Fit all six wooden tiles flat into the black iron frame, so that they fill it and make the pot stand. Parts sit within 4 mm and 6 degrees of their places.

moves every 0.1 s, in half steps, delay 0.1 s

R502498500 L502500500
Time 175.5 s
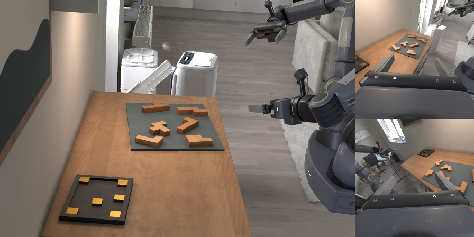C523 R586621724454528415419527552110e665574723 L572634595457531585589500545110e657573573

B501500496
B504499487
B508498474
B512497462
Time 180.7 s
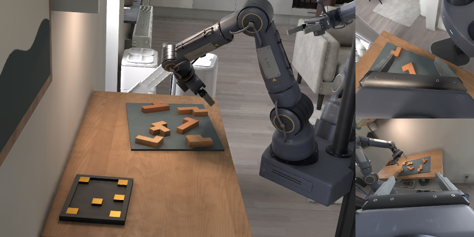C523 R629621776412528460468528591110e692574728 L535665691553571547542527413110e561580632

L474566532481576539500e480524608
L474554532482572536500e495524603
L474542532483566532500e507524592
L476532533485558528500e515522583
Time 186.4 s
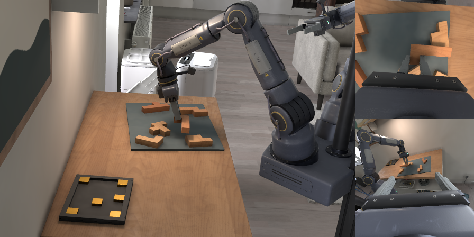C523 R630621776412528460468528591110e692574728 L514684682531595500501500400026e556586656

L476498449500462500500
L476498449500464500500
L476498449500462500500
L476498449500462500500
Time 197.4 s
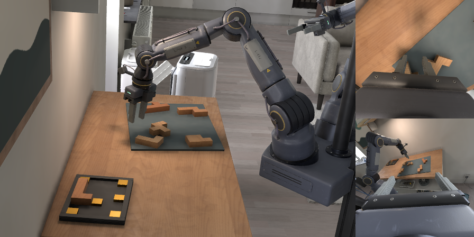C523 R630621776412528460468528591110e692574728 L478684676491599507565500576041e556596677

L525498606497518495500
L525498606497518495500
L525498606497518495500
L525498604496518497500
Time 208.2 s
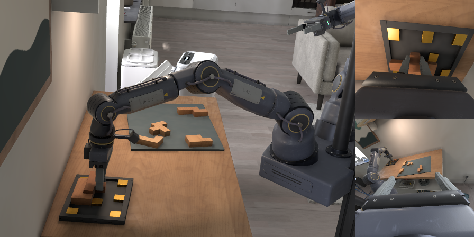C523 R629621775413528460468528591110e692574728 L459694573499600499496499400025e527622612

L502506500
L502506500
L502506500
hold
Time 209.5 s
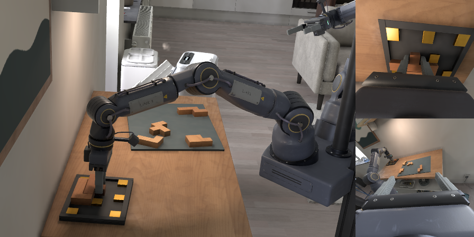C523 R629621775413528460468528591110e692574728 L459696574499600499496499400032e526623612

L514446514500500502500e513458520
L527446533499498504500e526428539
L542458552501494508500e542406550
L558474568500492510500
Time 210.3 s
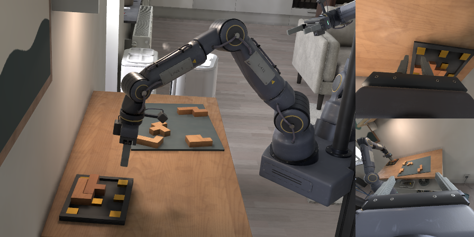C523 R629621775413528460468528591110e692574728 L476684595488599499503499400033e543593626

L568498580500492510500
L566498578500492510500
L566500578501492508500
L568500580501492508500
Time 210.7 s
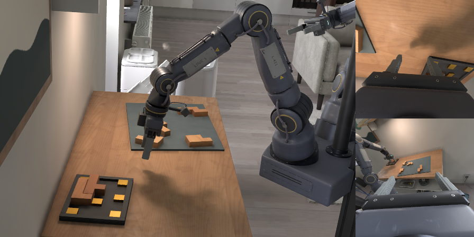C523 R629621776413528460468528591110e692574728 L490684612481598498509500400068e560581629

L566498578498494510500
L564498578498494510500
L566498580500492510500
L566498578500492510500
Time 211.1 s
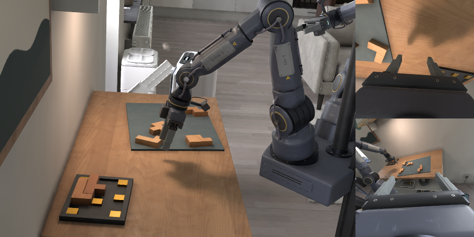C523 R630621776413528460468528591110e692574728 L504684629473596496514500401068e575575624

L564498578498492510500
L562498577498492510500
L563498575498492510500
L565498576498492510500
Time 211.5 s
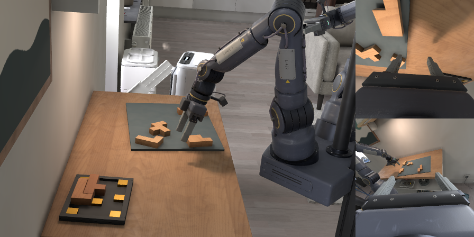C523 R630621776413528460468528591110e692574728 L517684646466594493519500402068e581575615

L563498575498492510500
L554502566498492510500
L544506552499494508500e503488557
L527512531
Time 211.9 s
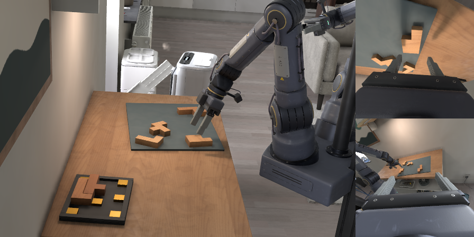C523 R630621776412528460468528591110e692574728 L530684661460591489524499403068e581574620

L514518514502498500500
L504516503
L500508500
L500502498500500500500
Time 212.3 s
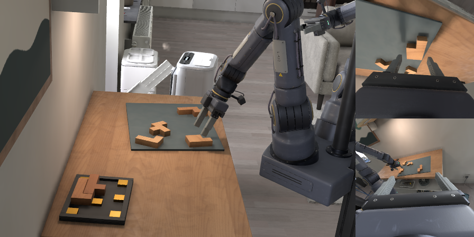C523 R630621776412528460468528591110e692574728 L532687664459591489525500403068e581572629

hold
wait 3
L500500498
L498502498
hold
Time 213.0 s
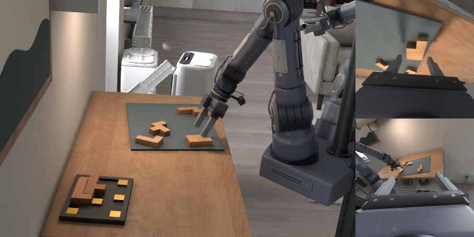C523 R630621776412528460468528591110e692574728 L532687664459591489525500403068e581572630

L500500498
hold
hold
L500504498
L500510498
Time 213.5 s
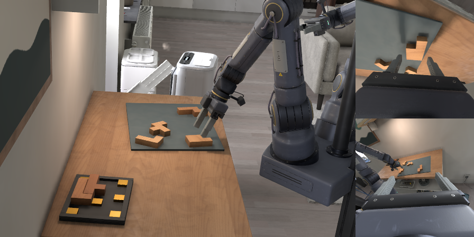C523 R630621776412528460468528591110e692574728 L532688664459591489525500403068e581572631

L499518496
L499524496
L498524498
L500520498
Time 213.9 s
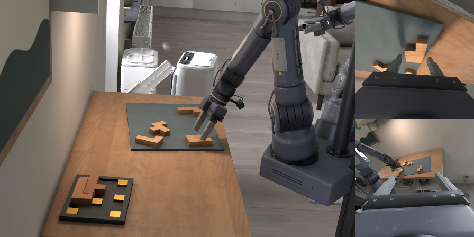C523 R630621776412528460468528591110e692574728 L532691664459591489525500403068e581572637

L502512498
L502508498
hold
hold
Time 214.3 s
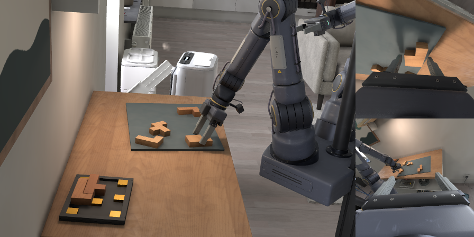C523 R630621776412528460468528591110e692574728 L532695664459591489526500403068e580572643

hold
L500500498500500500473
hold
hold
hold
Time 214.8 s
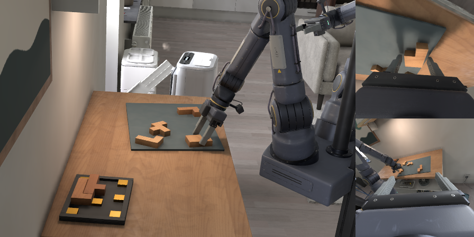C523 R630621776412528460468528591110e692574728 L532695664459591489525500403064e580572643

L500498498
hold
hold
hold
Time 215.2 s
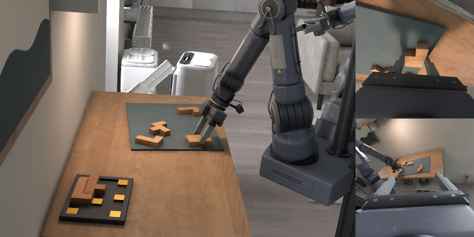C523 R630621776412528460468528591110e692574728 L532695664459591489525500403053e580572643

L500492498
L500482498
L500466498
L497452493
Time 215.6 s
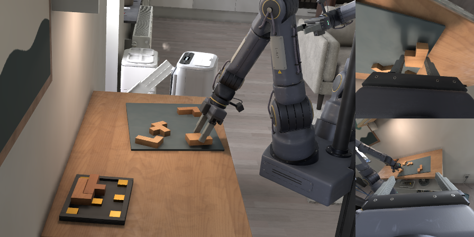C523 R630621776412528460468528590110e692574728 L532692664459591489525500403053e580572640

L487454480500502500500
L472466463500504500500
L457482444500504500500
L445494430500506500500
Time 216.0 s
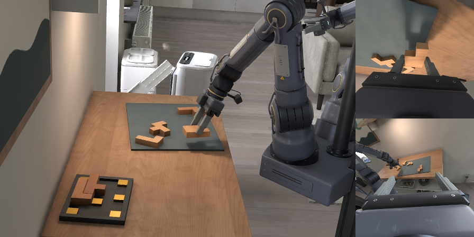C523 R630621776412528460468528590110e692574728 L527684658459591490523500403053e581573622

L437500425500508502500
L436500421500508502500
L438498423500508502500
L440498423500508500500
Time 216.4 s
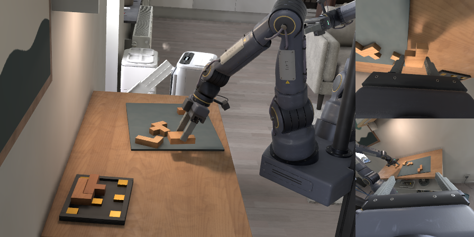C523 R630621776412528460468528591110e692574728 L514684642459591493518500402053e582575613

L443500428500508500500
L445500430500508500500
L444498432498506502500
L444498434498506502500
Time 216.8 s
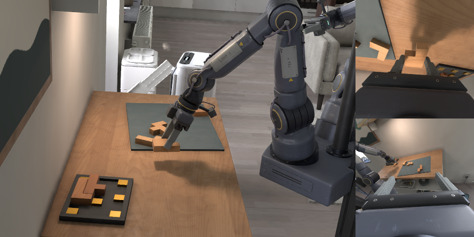C523 R630621776412528460468528591110e692574728 L502684627458591495513501401053e580574618

L442500432500508500500
L443500428500508500500
L442498423500508500500
L438498419500510502500
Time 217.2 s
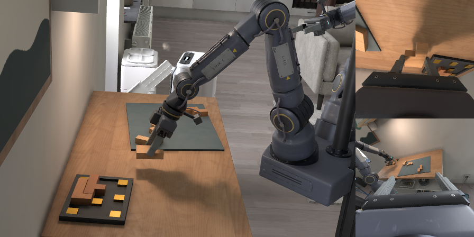C523 R630621776412528460468528591110e692574728 L489684612458591497508500400053e571576623

L438500419500510502500
L440500421500508500500
L440498423500506500500
L445498428500506502500
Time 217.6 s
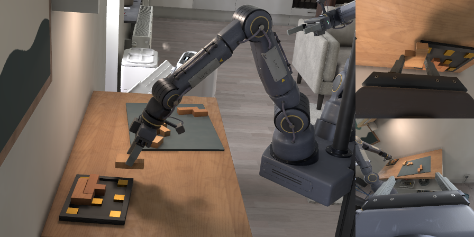C523 R630621775412528460468528591110e692574728 L475684595458591500501500400053e559582621

L456500438500506502500
L471502457
L484506477500502500500
L495512493
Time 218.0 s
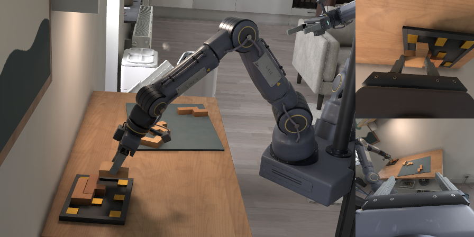C523 R629621775413528460468528591110e692574728 L467685584458591501498500400053e550590617

L500516498
L502514500
L502510498
L502508500
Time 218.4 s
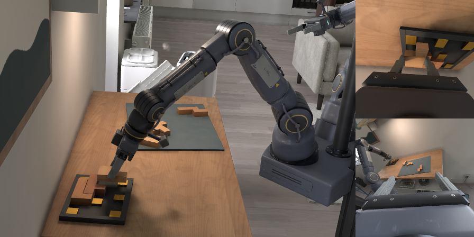C523 R629621775413528460468528591110e692574728 L466688584458591501497500400053e547592616

L502506500
hold
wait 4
L504496501
hold
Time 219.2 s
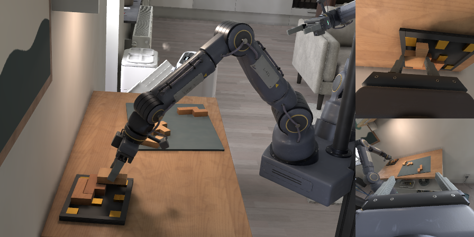C523 R629621775412528460468528591110e692574728 L466690584458591501497500400053e547593616

hold
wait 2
L502500500
L500502500
L500504500
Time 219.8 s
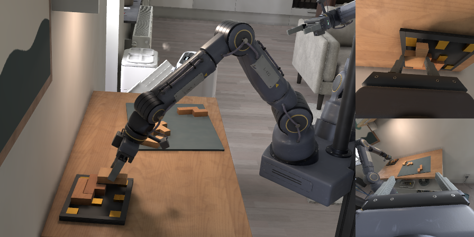C523 R629621775413528460468528591110e692574728 L466690584458591501497500400053e547592616

L502504498
L502506498
L502508498
L500508498
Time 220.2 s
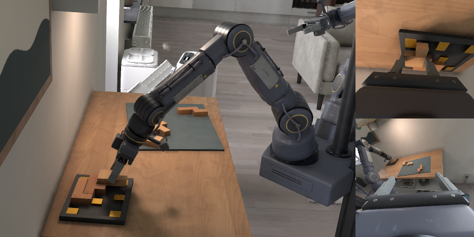C523 R629621775413528460468528591110e692574728 L466691584458591501498500400053e546593615

L500508498
L500508500
L502506500
L504506501
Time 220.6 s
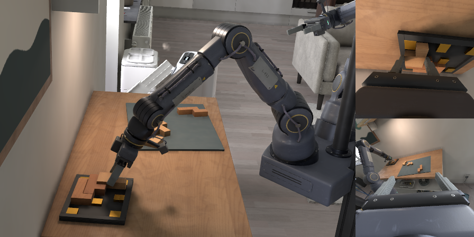C523 R629621775413528460468528591110e692574728 L466693584458591501497500400053e545594615

L504508501
L502508500
L502506500
hold
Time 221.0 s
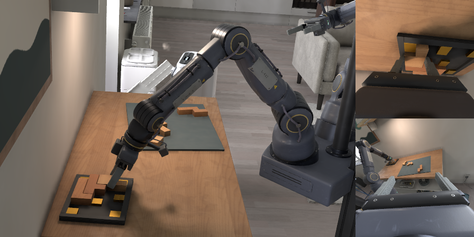C523 R629621775413528460468528591110e692574728 L466695584458591501498500400053e545595615

hold
L502500500500500500510
L502500500500500500507
hold
hold
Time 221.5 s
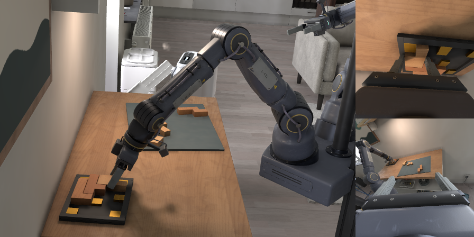C523 R629621775412528460468528591110e692574728 L466696584458591501497500400063e545595615

L502496498
L502490498
L502478502
L505458509
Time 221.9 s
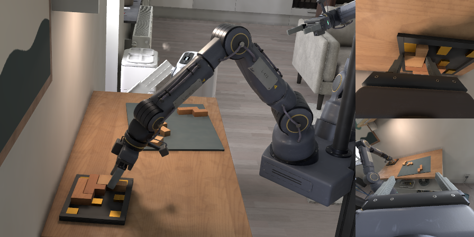C523 R629621775413528460468528591110e692574728 L466694584458591501497500400060e545595615

L511448522500500498500
L521450546499498494500
L531464570500496490500
L538482587500494486500
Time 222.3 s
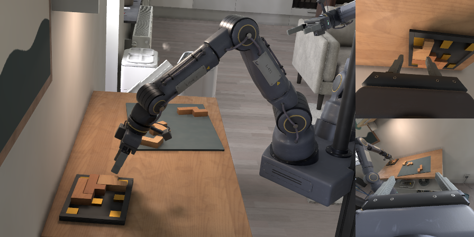C523 R629621775412528460468528591110e692574728 L469685591461592500498500400060e550589619

L541494596501494484480
L540500600501494484500
L541500598500494486500
L542500600500494486500e519484542
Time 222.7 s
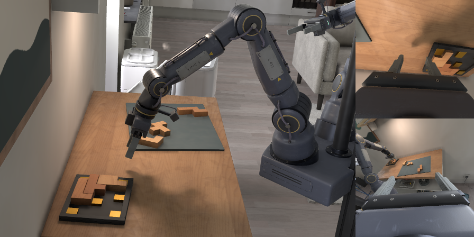C523 R629621776412528460468528591110e692574728 L477684612471596499503500400060e556583627

L544500601501494484500e517488543
L542500600503494484500
L542500602503494484500
L544500603502494486500
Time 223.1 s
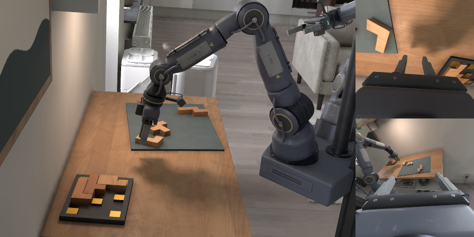C523 R629621776412528460468528591110e692574728 L486684633481598499507500400040e560580635

L542498602502494486500
L542498600503494484500
L542500600503494484500
L541500598502494486500
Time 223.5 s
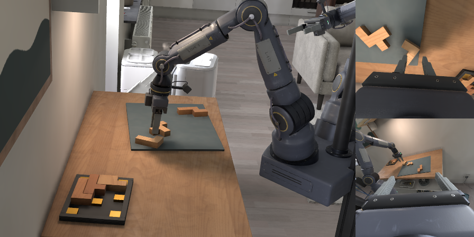C523 R630621776412528460468528591110e692574728 L495684655493600499512500401040e562580643

L542498600502494486500
L542498600503494484500
L542498600503494484500
L542500602505494485500
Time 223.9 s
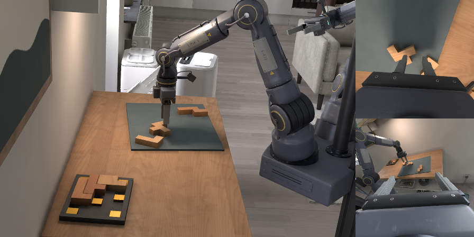C523 R630621776412528460468528591110e692574728 L504684677503600500517500401040e562581653

L540498600504496487500e501516553
L540498600504496487500
L542498602504494487500
L541498598505494485500
